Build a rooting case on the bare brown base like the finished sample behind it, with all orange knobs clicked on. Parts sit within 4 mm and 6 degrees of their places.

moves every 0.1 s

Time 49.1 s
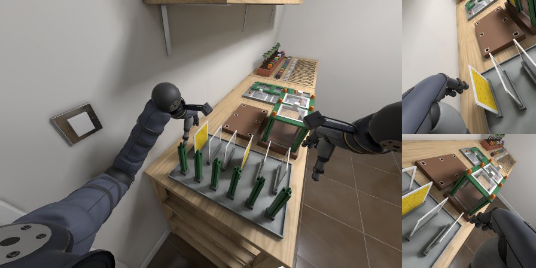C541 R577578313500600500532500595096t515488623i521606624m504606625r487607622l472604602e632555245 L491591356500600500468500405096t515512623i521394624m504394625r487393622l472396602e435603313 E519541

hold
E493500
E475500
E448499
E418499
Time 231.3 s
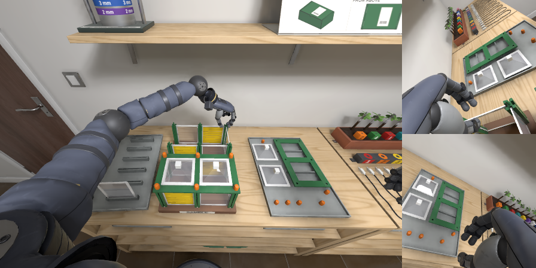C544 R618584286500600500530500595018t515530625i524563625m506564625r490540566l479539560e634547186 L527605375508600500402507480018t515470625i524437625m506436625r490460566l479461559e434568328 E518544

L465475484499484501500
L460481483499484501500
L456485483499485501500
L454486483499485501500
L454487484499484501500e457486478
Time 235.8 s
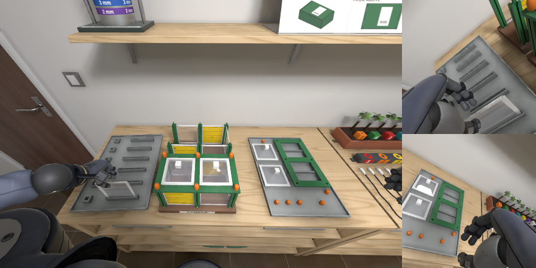C544 R618583286500600500530500595018t515530625i524563625m506564625r490540566l479539560e634547186 L413630319500600499504499400020t515471625i524436625m506435625r490460566l479461559e368543240 E518544

L500513499501500500500t500495500i500505500m500504500
L500510500t500494500m500505500
L500507500i500506500
L500504500t500495500i500506500m500505500
Lt500495500i500506500m500505500
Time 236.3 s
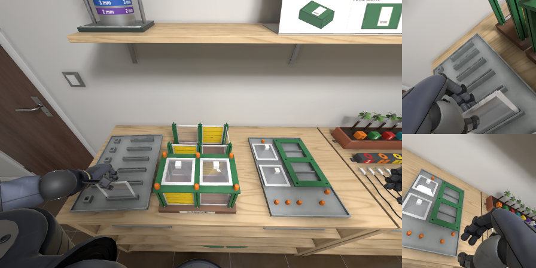C544 R618583286500600500530500595018t515530625i524563625m506564625r490540566l479539560e634547186 L413635319500600500504500400008t515465625i524442626m506441625r490460566l479461559e367546242 E518544

Lt500495500i500506500m500505500
Lt500495500i500505500m500505500
Lt500499499i500502499m500505500
Lt500490496i498506497m500503498
Lt503470486i496515493m499511493r500500498l500499498
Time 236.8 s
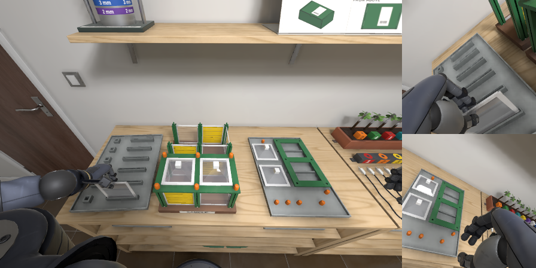C544 R618583286500600500530499595018t515530625i524563625m506564625r490540566l479539560e634547186 L413635319500600500504500400000t515462625i524447626m506447625r490460566l479461559e367546242 E518544

Lt506455473i494522489m498518488r500500497l501500497
L500499500t508452467i492525486m498521486l501499497
L500495500t508453468i491526486r500500497l501499497
L500489500t508454468r500500497
L500482500l500500498
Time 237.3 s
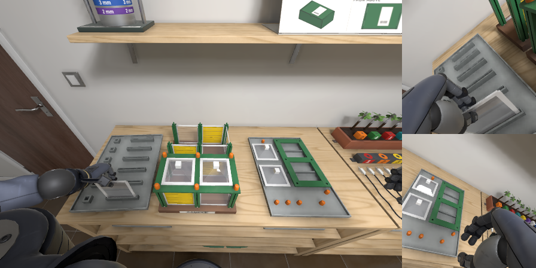C544 R618583286500600500530500595018t515530625i524563625m506564625r490540566l479539560e634547186 L413633319500600500504500400000t516458624i525447626m506447624r490460561l479460555e368545241 E518544

L501477501500502500500i492526485r500500497l500500498
L501471502500505500500e503487487
L502466504500509500500r500499497l500499498
L503463506500513500500
L504462508501516499500
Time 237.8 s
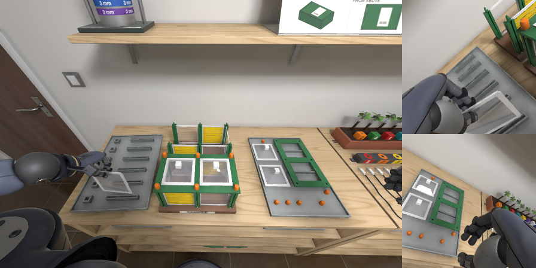C544 R618584286500600500530499595018t515530625i524563625m506564625r490540566l479539560e634547186 L414617320500600500491500400000t515458624i524448626m506447624r490459558l479459552e370536236 E518544

L504461510501517499500r499499499l500499499e508472496
L505461512501517500500e507478500
L508465516501518500500e502490506
L510470521501519499500r500499499
L512475526500519499500
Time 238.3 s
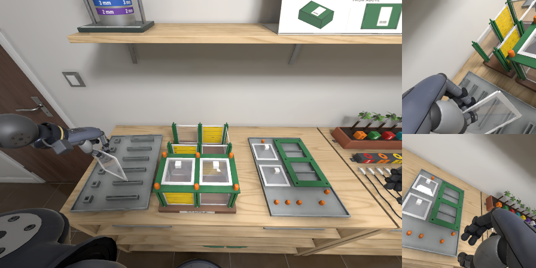C544 R618583286500600500530499595018t515530625i524563625m506564625r490540566l479539560e634547186 L417597328500600502459502409000t515458624i524448626m506447624r490458557l478458551e371527238 E518544

L514480531500518499500
L516483534501518499500
L517484535501518499500
L517484535501518499500
L518485534501518500500
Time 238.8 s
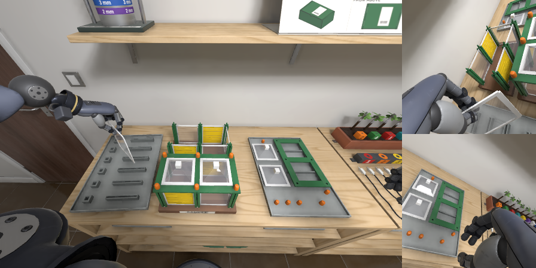C544 R618583286500600500530499595018t515530625i524563625m506564625r490540566l479539560e634547186 L426587346503600502431504428000t515458624i524448626m506447624r490458556l478458551e368540260 E518544

L520488532501518500500
L523493530501518499500
L527498528501518499500
L531501527500518499500
L533503525500518500500
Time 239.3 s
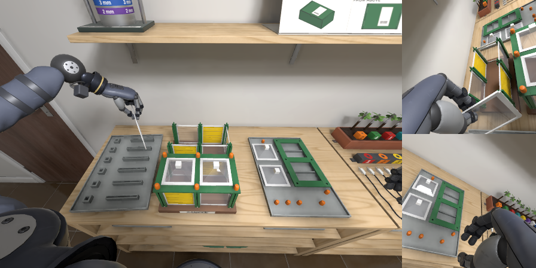C544 R618583286500600500530499595018t515530625i524563625m506564625r490540566l479539560e634547186 L439584363505600502410505456000t515458624i524448626m506447624r490458556l478458551e377555287 E518544

L534504525501517500500
L533505525501517499500e533514542
L533505524501518499500e536509540
L532504522501517499500
L529504520500515500500
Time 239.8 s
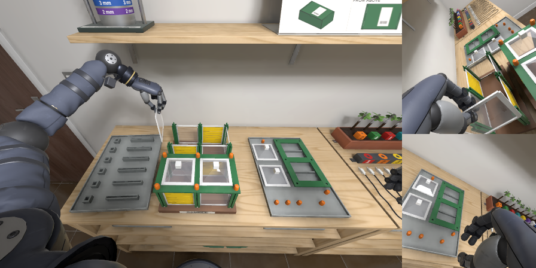C544 R618584286500600500530499595018t515530625i524563625m506564625r490540566l479539560e634547186 L456587375507600501401507485000t515458624i524448626m506447624r490458556l478458551e395563310 E518544

L522503516500512500500
L515501511501508500500
L507500505501504500500
L501500501
hold
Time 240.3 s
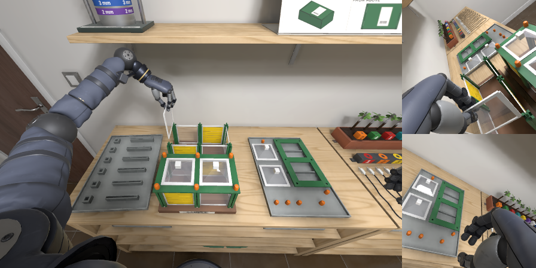C544 R618584286500600500530500595018t515530625i524563625m506564625r490540566l479539560e634547186 L465588381507600500400507502000t515458624i524448626m506447624r490458556l478458551e405564318 E518544

hold
L500502500499499500500
L500504500498498499500
L500507500
L499510500499499500500
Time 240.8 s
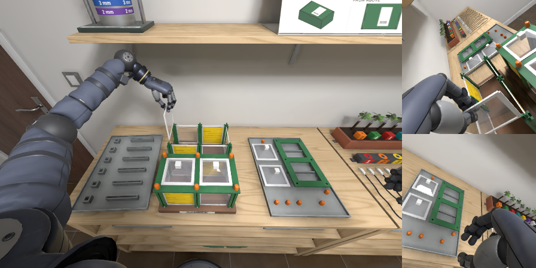C544 R618584286500600500530500595018t515530625i524563625m506564625r490540566l479539560e634547186 L465590381508600498400508500000t515458624i524448626m506447624r490458556l478458551e405565317 E518544

L499513499499499500500
L500515500
L500520500
L500526500
L500531500
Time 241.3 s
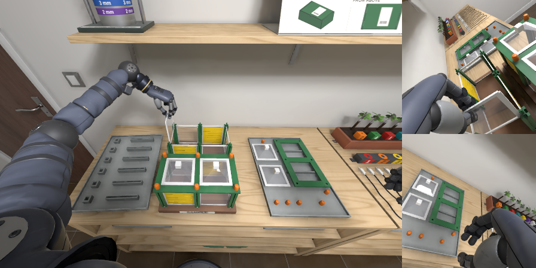C544 R618584286500600500530500595018t515530625i524563625m506564625r490540566l479539560e634547186 L464600381508600498400508499000t515458624i524448626m506447624r490458556l478458551e404569316 E518544

L500536500
L500539500e499512495
L500540500
L500538500
L500534499
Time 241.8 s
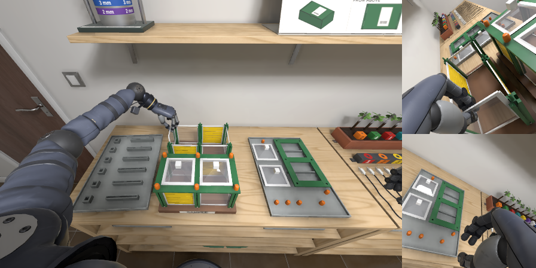C544 R618584286500600500530500595018t515530625i524563625m506564625r490540566l479539560e634547186 L465621381508600497400508499000t515458624i524448626m506447624r490458556l478458551e405576314 E518544

L500527499
L500520500
L500513500
L500507500
hold
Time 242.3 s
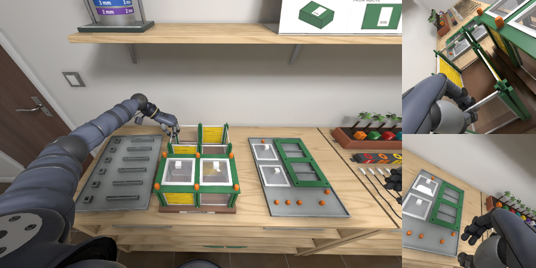C544 R618584286500600500530500595018t515530625i524563625m506564625r490540566l479539560e634547186 L465631381508600497400508499000t515458624i524448626m506447624r490458556l478458551e407580313 E518544

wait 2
Lt506463479i494520490m498517490
L500501500t502486495i498507497m499506497
Lt500501500i500499500m500499500
Lt500502500i500498500m500498500
Lt500503500i500497500m500497500
Lt500503500i500496500m500496500
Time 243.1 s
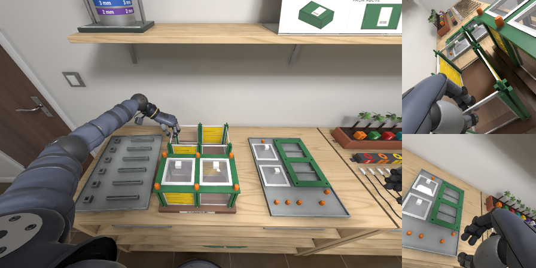C544 R618584286500600500530499595018t515530625i524563625m506564625r490540566l479539560e634547186 L464631381508600498400508499001t515461624i525445626m506445625r490458556l478458551e407580314 E518544

Lt500510499i499490499m500490500r500500503l501502502
Lt500508500i499492500m500493501r500501504l500501503
Lr500500505l501502506
Li500499500r500500504
L500498500r500500504l500500503
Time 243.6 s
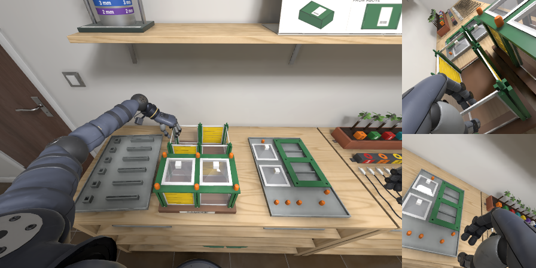C544 R618584286500600500530500595018t515530625i524563625m506564625r490540566l479539560e634547186 L464631381508600498400508499019t515470624i524436626m506436626r490458562l479461557e407580314 E518544

L500492500r500500502l500500502
L500485500t500499500r500500502l500500502
L500477498500497500500
L500471496500494500500r500501501
L499468494500491501500r500501501e482484493
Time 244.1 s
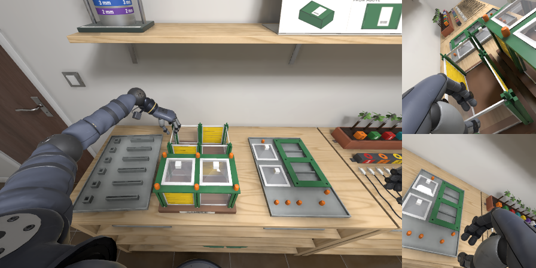C544 R618584286500600500530500595018t515530625i524563625m506564625r490540566l479539560e634547186 L464622380508600498400508494018t515470624i524437625m506436626r490458565l478461559e403577312 E518544

L499469491500488501500
L499470489500485501500r500501501
L499471488500483501500
L498472488500483501500
L497473487500483501500
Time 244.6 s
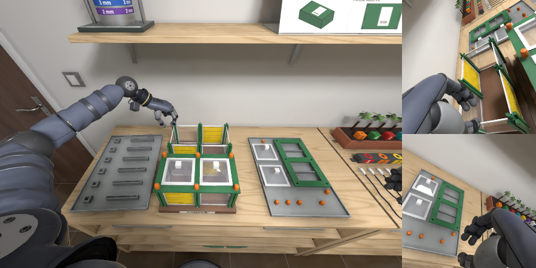C544 R618583286500600500530500595018t515530625i524563625m506564625r490540566l479539560e634547186 L464605375505600500406505467018t515470624i524437625m506436626r490460566l478461559e392569306 E518544

L495475485500482501500
L492478483499482500500
L489482480499483500500
L486484479499483501500
L485485478499482501500
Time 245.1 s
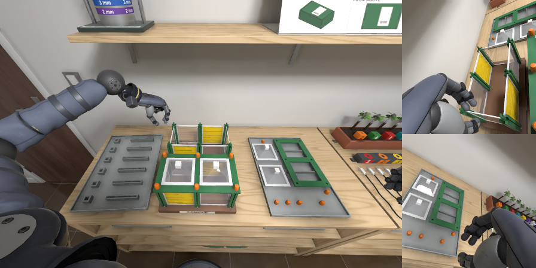C544 R618583286500600500530500595018t515530625i524563625m506564625r490540566l479539560e634547186 L459594365504600501422504438018t515470624i524437625m506436626r490460566l478461559e382561296 E518544

L485485477499482501500
L484486477499483501500
L484487477499483501500
L484488478499483501500
L483490478499483501500
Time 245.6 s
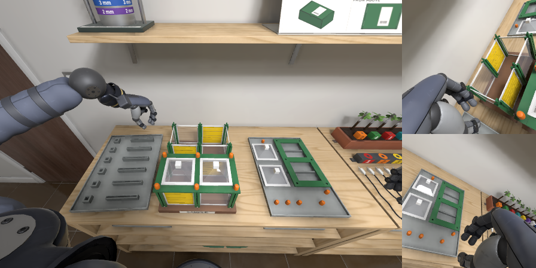C544 R618583286500600500530500595018t515530625i524563625m506564625r490540566l479539560e634547186 L450587353501600501446502416018t515470624i524437625m506436626r490460566l478461559e374553283 E518544

L483492479499484501500
L484493481499485501500
L487495485499488500500
L491497490499492500500
L495499495
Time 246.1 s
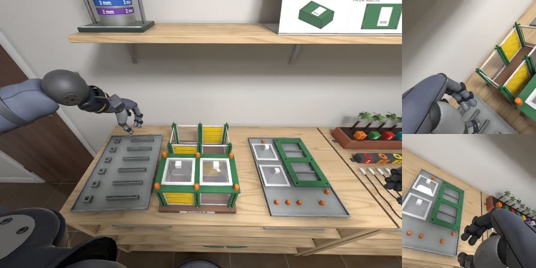C544 R618583286500600500530499595018t515530625i524563625m506564625r490540566l479539560e634547186 L442583344500600501468501405018t515470624i524437625m506436626r490460566l478461559e370547272 E518544

hold
hold
hold
B500500501
B500500507
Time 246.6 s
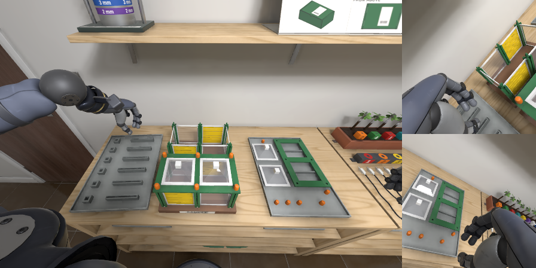C544 R618583286500600500530500595018t515530625i524563625m506564625r490540566l479539560e634547186 L442583343500600500469500405018t515470624i524437625m506436626r490460566l478461559e370546271 E518544

B500500520
L499500500500499500500 B500500535
R498500501 L498500500 B500500548
B500500559
R498499501 B500500567
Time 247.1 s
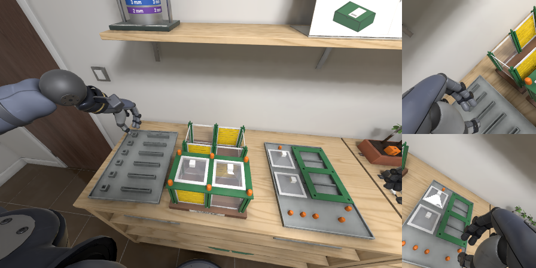C544 R618584286500600500530499595018t515530625i524563625m506564625r490540566l479539560e634547186 L442583343500600500470500405018t515470624i524437625m506436626r490460566l478461559e370546271 E518544

L499500499 B500500571
B500500573
R500500500 B500500572
B500500569
B500500562
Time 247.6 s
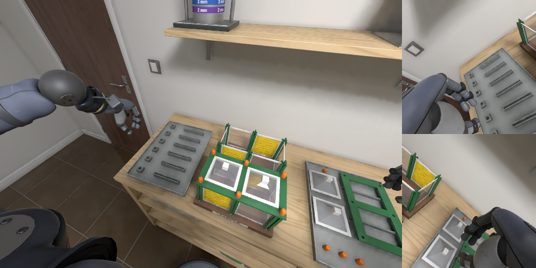C544 R618583287500600500530500595018t515530625i524563625m506564625r490540566l479539560e634548187 L442583343500600500470500405018t515470624i524437625m506436626r490460566l478461559e370546271 E518544

B500500552
R501500499 B500500540
B500500528
R502500498 L502499500 B500500514
hold
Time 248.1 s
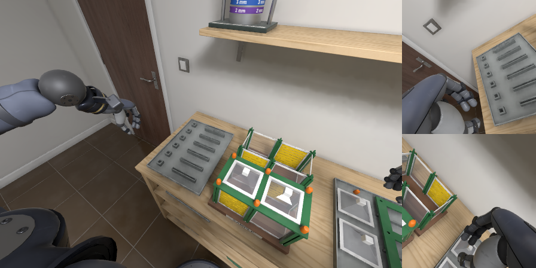C544 R618583287500600500530500595018t515530625i524563625m506564625r490540566l479539560e635547187 L442583343500600500470500405018t515470624i524437625m506436626r490460566l478461559e370546271 E518544

L502500501
hold
L500500500
hold
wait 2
E496500
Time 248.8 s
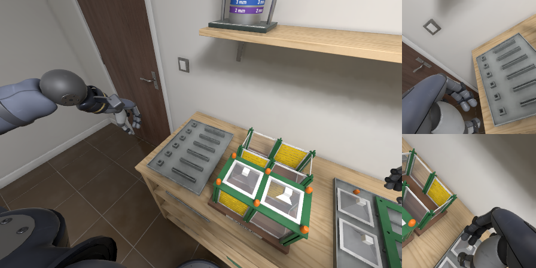C544 R618583286500600500530500595018t515530625i524563625m506564625r490540566l479539560e634547186 L442583343500600500470500405018t515470624i524437625m506436626r490460566l478461559e370547272 E518544

E478499
E449499
E415499
E386499
E368499
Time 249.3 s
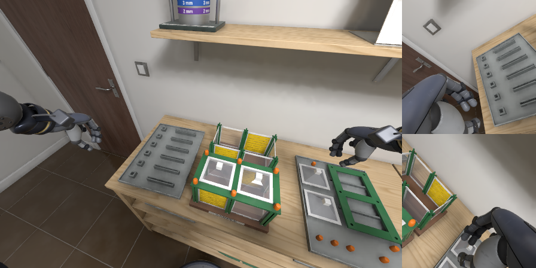C544 R595583319500600500500500600018t515530625i524563625m506564625r490540566l479539560e640547228 L410583320500600500500500400018t515470624i524437625m506436626r490460566l478461559e363547230 E501544

E364499
E374499
E397500
E431500
hold
